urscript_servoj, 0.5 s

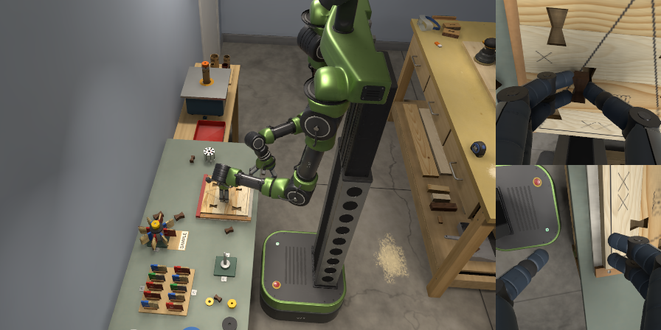R joints -31 -18 106 23 -111 33, 269 -56 93, 15 13 -98, 99 -2 15, 62, tips 0 -41 146, 12 38 146, -12 38 146. L joints -20 0 85 36 -75 102, 429 35 69, 0 5 -100, -2 -100 -5, 7, tips 0 12 145, 12 -12 146, -12 -13 146. Torso joints 817. Base. Camera 252 1235 1575, 4 -68 -73, -100 -7 1
servoj([-0.5445, -0.3128, 1.8559, 0.4003, -1.9425, 0.5808]) # right
rq_move(130) # right
set_thumb([0.000, -0.041, 0.146]) # right
set_index([0.012, 0.038, 0.146]) # right
set_middle([-0.012, 0.038, 0.146]) # right
servoj([-0.3483, -0.0083, 1.4912, 0.6312, -1.3051, 1.7876]) # left
rq_move(240) # left
set_thumb([0.000, 0.012, 0.145]) # left
set_index([0.012, -0.012, 0.146]) # left
set_middle([-0.012, -0.013, 0.146]) # left
set_torso([0.817])
set_base([0.000, 0.000, 0.0000])

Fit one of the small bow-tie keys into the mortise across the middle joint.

servoj([-0.5446, -0.3137, 1.8568, 0.4005, -1.9420, 0.5806]) # right
rq_move(129) # right
set_thumb([0.000, -0.040, 0.145]) # right
set_middle([-0.012, 0.039, 0.146]) # right
servoj([-0.3728, -0.0047, 1.4758, 0.6289, -1.2703, 1.8028]) # left
rq_move(255) # left
set_thumb([0.000, 0.004, 0.141]) # left
set_index([0.012, -0.005, 0.144]) # left
set_middle([-0.012, -0.005, 0.143]) # left
